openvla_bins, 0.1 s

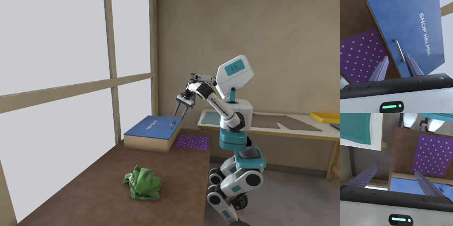R 210 -68 1689, -1 96 27, -25 26 -93, 128. L 68 26 1489, -35 85 38, -81 -48 33, 56. Base. Camera 631, 0 -96 -27

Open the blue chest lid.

128 128 128 128 128 128 255 125 128 131 131 116 127 99 128 128 128
